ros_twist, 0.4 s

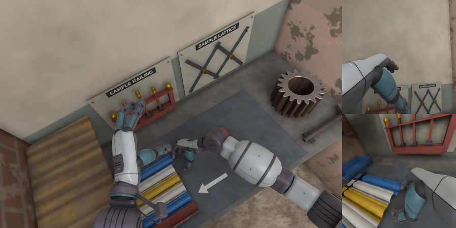R 663 114 29, -37 54 -75, 91 38 -18, 43, tips 22 15 149, 22 102 150, 9 55 93. L 613 138 527, 62 -57 -54, -75 -23 -62, 119, tips 21 14 152, 30 -130 154, 6 -130 154. Camera 333 84 1017, 52 -1 -85, -28 -95 -16

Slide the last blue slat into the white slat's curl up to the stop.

right_twist: {linear: {x: -0.001, y: 0.011, z: 0.013}, angular: {x: 0.00, y: 0.00, z: 0.00}}
right_gripper: {position: 0.043}
right_thumb: {thumb_x: 0.000, thumb_y: 0.000, thumb_z: 0.000}
right_index: {index_x: 0.000, index_y: 0.000, index_z: 0.000}
right_middle: {middle_x: 0.000, middle_y: 0.000, middle_z: 0.000}
left_twist: {linear: {x: 0.000, y: 0.000, z: 0.000}, angular: {x: 0.00, y: 0.00, z: 0.00}}
left_gripper: {position: 0.119}
left_thumb: {thumb_x: 0.000, thumb_y: 0.000, thumb_z: 0.000}
left_index: {index_x: 0.000, index_y: 0.000, index_z: 0.000}
left_middle: {middle_x: 0.000, middle_y: 0.000, middle_z: 0.000}
